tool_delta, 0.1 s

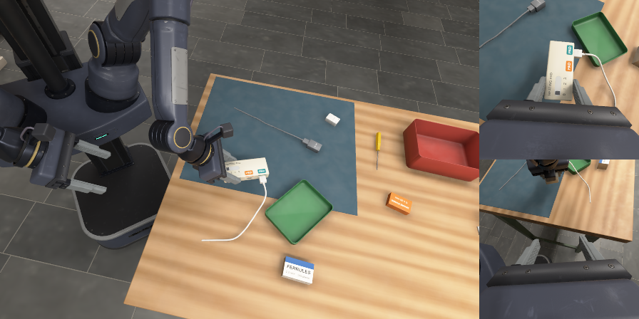R -276 558 300, 67 73 10, 13 2 -99, 80. L 24 636 357, 60 79 10, 17 0 -99, 52. Camera 708, 5 85 52, 100 -6 0

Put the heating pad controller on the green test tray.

R500500500500500500500 L521547501503500497490
